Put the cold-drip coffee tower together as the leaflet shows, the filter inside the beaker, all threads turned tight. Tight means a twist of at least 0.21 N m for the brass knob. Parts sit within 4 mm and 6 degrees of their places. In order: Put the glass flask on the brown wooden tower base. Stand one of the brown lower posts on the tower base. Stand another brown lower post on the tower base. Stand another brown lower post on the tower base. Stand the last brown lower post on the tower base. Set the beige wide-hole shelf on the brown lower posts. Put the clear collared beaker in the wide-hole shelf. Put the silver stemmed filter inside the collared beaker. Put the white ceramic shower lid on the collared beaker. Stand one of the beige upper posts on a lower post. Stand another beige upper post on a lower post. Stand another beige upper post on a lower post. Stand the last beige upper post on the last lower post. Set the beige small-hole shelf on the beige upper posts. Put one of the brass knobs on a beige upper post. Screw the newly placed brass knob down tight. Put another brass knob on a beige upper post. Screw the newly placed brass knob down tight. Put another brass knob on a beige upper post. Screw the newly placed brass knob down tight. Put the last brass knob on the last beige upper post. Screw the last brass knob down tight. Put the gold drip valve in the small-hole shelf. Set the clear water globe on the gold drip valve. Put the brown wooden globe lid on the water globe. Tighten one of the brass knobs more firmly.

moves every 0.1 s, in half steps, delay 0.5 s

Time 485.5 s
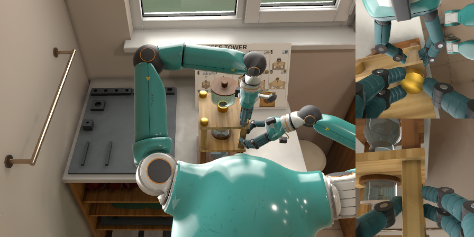C547 R550742448416553508491500400015t500481644i512514646m488514646e661726406 L548718449500600500474500403017t500517644i512482646m488484646e473656451

R499500502500486500500
R500500500
hold
Rt500529485i500473486
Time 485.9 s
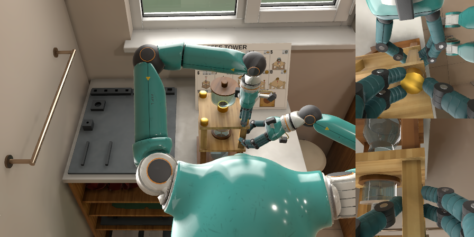C547 R550742448416553506493500400015t500481644i512514646m488513646e661726407 L548718449500600500476500403017t500517644i512482646m488484646e473656451

hold
R500500500501498498500
R500500500501492498500
R501500503500488500500
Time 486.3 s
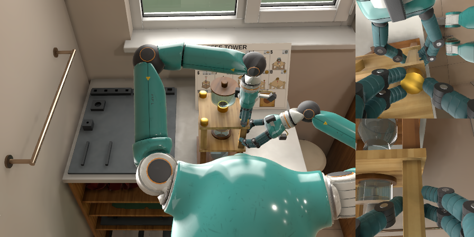C547 R550742449415553499501499400015t500481644i512514646m488514646e660727409 L548718449500600500476500403017t500517644i512482646m488484646e473656451

R502500501502490501500
R500500500 Li500527487m500523490
hold
hold
L500498500500528500500e500502500
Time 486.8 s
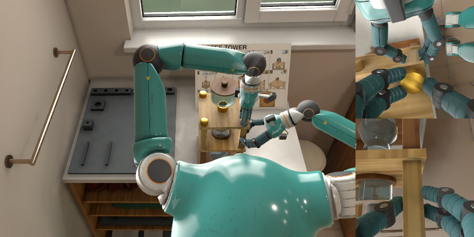C547 R550742449416554497503499400015t500481644i512514646m488513646e659727409 L548718449500600500476500403017t500517644i512482646m488484646e473656451

L500498500500556500500
L500500500500564500500
L500500500500562500500
L500498500500552500500
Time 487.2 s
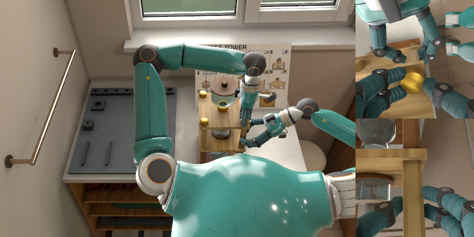C547 R550742449416553494507500400015t500481644i512514646m488513646e658727410 L548718449500600500476500403017t500517644i512482646m488484646e473656451

L500498500500540500500e501504503
L500498500500530500500
L500498500499524502500
L502498501499522502500
